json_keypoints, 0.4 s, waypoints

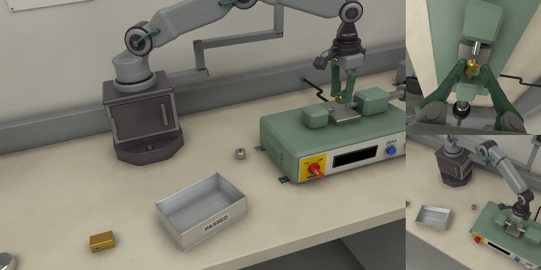R 251 520 1035, -3 5 -100, -100 5 3, 28. Camera 920 -3 1427, -84 17 -52, 26 96 -10
{"arm": {"points": [254.2, 514.0, 1154.4, 274.8, 518.9, 1033.8, 226.7, 521.5, 1035.3]}}

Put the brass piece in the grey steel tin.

{"arm": {"points": [272.1, 454.4, 1183.8, 279.1, 458.0, 1063.6, 259.0, 461.0, 1064.3]}}
